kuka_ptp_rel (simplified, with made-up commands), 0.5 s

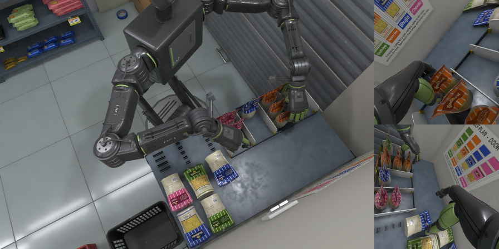R joints 100 63 -86 118 82 -66 30, 464 -200 245, 0 0 -100, 88 48 0, 96, tips 15 -9 124, 24 102 126, 6 102 126, -10 40 66, -22 39 59. L joints 85 37 -94 85 83 -46 6, 580 112 106, 0 1 -100, -72 69 0, 46, tips 15 -16 124, 21 -78 125, 4 -77 125, -13 -77 121, -28 -79 109. Torso joints 463. Base. Camera 565 -520 1170, -27 28 -92, 79 61 -4

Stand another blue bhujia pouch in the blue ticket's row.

R: PTP_REL {A1 0.33, A2 -0.11, A3 0.20, A4 -0.18, A5 0.40, A6 -0.36, A7 -0.11}
R: GRIP(95.4)
L: PTP_REL {A1 6.35, A2 0.50, A3 0.72, A4 1.03, A5 4.77, A6 -4.98, A7 -0.23}
L: GRIP(45.7)
L: SET_index({index_x 0.1, index_y 1.2, index_z 0.4})
SET_torso({t1 -3.1})
